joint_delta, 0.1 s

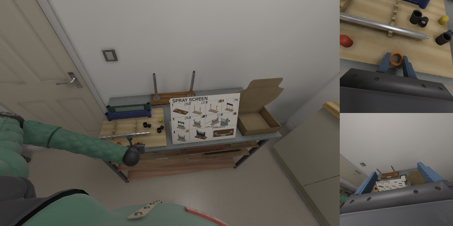R joints 31 63 34 124 -88 87 17, 538 -536 1616, 86 41 -31, 39 -91 -12, 110. L joints 56 58 -114 130 -7 -82 -65, 507 276 827, 68 18 -71, 25 -97 0, 32. Torso joints 842. Base. Head 8 48. Camera 137 9 1600, 66 10 -75, 14 -99 0

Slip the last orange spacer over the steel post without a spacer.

L501501501503502499498468 B500500500 E499500
